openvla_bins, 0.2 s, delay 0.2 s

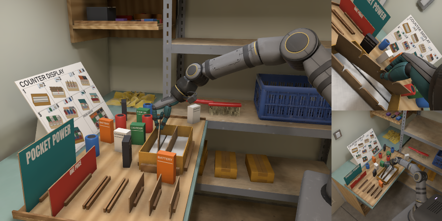R -19 54 957, -9 95 30, -99 -11 7, 0, tips 13 35 105, 14 46 106, 5 37 56. Base. Camera 461, 1 -95 -32

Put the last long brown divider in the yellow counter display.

129 129 128 129 142 133 0 128 128 128 128 128 128 128 128 128 128 128 128
